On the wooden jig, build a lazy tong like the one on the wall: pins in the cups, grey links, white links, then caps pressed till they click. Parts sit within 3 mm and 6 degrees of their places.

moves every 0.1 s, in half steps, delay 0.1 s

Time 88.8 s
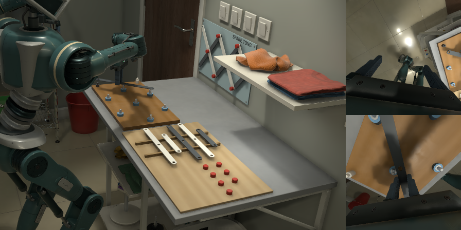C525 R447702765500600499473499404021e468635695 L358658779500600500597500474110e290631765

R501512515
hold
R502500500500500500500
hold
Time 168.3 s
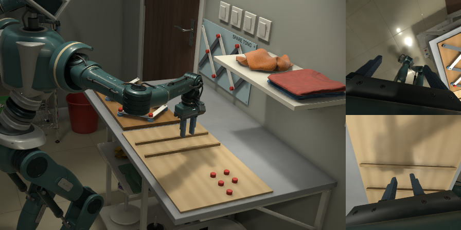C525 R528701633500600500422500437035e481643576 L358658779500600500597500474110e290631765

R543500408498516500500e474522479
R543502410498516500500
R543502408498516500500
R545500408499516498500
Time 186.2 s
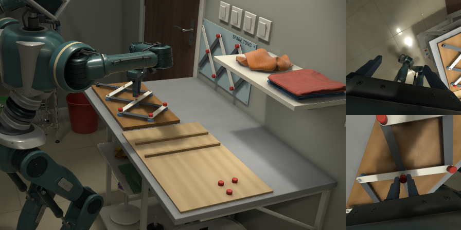C525 R471702729500600500466501406019e497633659 L358658779500600500597500474110e290630764

hold
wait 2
R500510500
R500520500
R500522500
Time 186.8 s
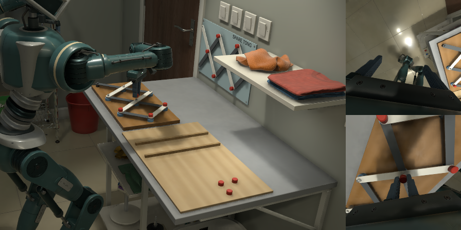C525 R471703729501600501466501406019e497634659 L358658778500600500597500474110e290630764

R500518500
R500512500
hold
hold
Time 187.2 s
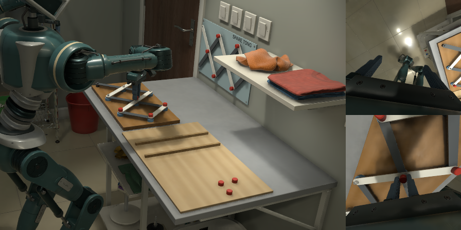C525 R471706729501600501466501406019e496635659 L358658778500600500597500474110e290630764

R500510500
R501506502
R500506502
R498506501
R498506500
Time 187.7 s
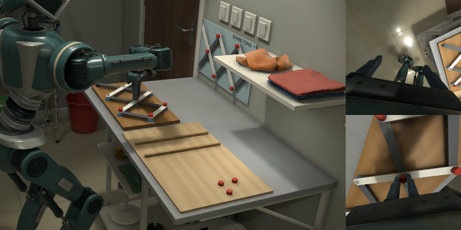C525 R471706729501600500466501406019e496635660 L358658778500600500597500474110e290630764

R499506498500500500500
R501506496
hold
R502504500
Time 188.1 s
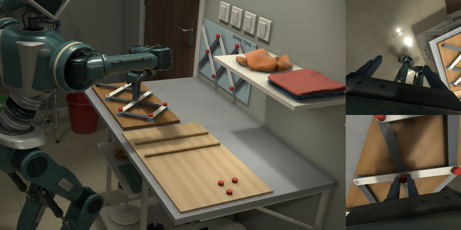C525 R471706729501600501465501406019e497635659 L358658778500600500597500474110e290630764

R503500503
hold
R499498504
hold
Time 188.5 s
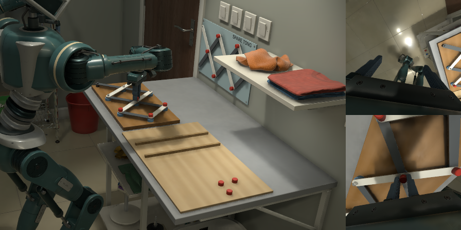C525 R472706729500600500465500406019e496635660 L358658778500600500597500474110e290630764

R500500500
hold
hold
R500500500
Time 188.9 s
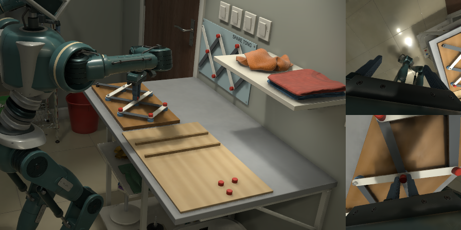C525 R471706729501600500465501406019e496635660 L358658778500600500597500474110e290630764

hold
hold
R500504500
R500506500
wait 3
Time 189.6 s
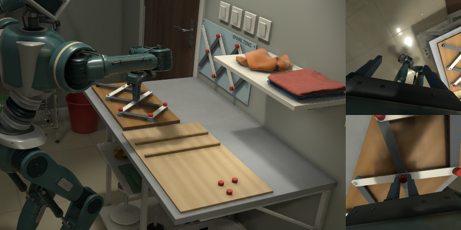C525 R471707729501600500465501406019e496636660 L358658778500600500597500474110e290630764

R500500500500500500510
hold
hold
hold
R500494500
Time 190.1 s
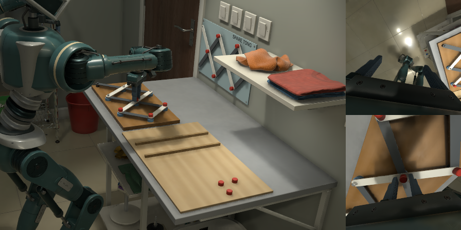C525 R471707729501600500465501406029e496636660 L358658779500600500597500474110e290630764

R500480500
R500476500500500500471
hold
hold
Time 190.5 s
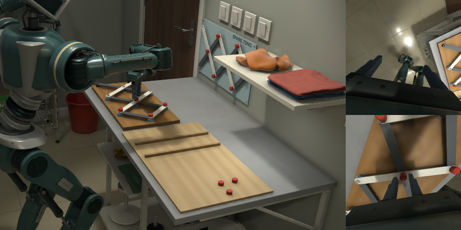C525 R471704729501600500465501406028e497634659 L358658778500600500597500474110e290630764

hold
hold
hold
R500504500
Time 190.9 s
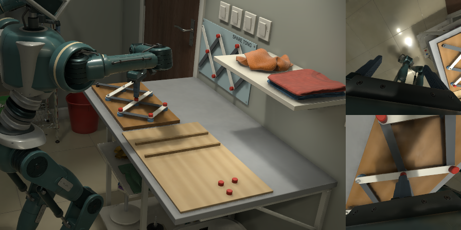C525 R471703729501600500465501406000e497634659 L358658778500600500597500474110e290630764

R500512500
R500520500
R500524500
R500532500
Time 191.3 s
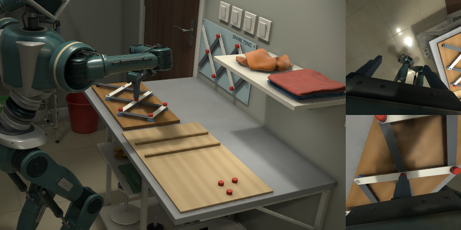C525 R471705729501600501465501406000e497635659 L358658778500600500597500474110e290630764

R500536500
R500538500
hold
R500526500e500502500
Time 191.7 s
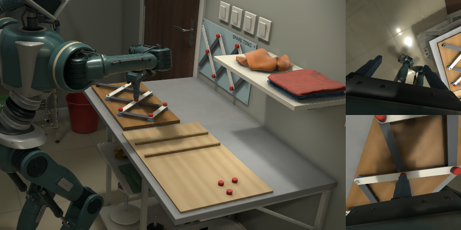C525 R471705729501600501465501406000e496635659 L358658778500600500597500474110e290630764

R500506500
R500496500
R500494500
hold
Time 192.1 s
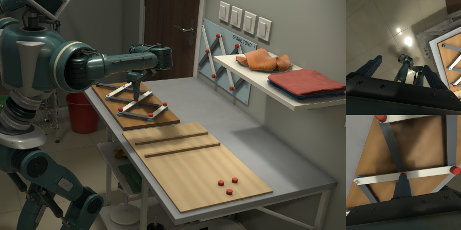C525 R471704729501600500465500406000e496634660 L358658779500600500597500474110e290630764

hold
hold
R511490482500500500535
R523480458500502500500
R535484432500506500500
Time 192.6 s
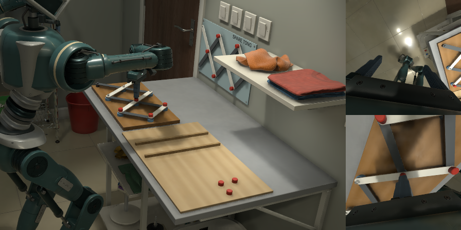C525 R472703727501600500466501406000e497633658 L358658779500600500597500474110e290630764

R546494412500510500500
R550500407500512500500e517494397
R550500407500514500500
R550500405500516502500
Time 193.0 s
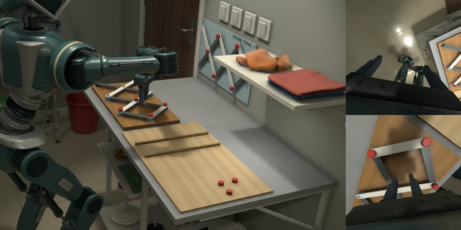C525 R482701710501600501459501409034e502632638 L358658778500600500597500474110e290630764

R550500403498516501500
R550500405498514500500
R550500407498514500500
R550500405498516500500
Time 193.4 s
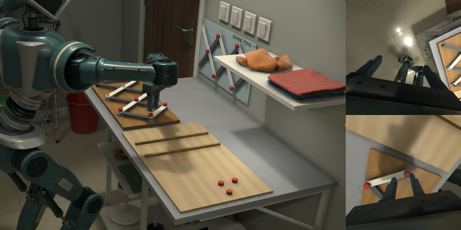C525 R493701689501600501449501414035e501634614 L358658778500600500597500474110e290630764

R552500406500516500500
R551500408500514500500
R552502406498516500500
R552502406498516500500
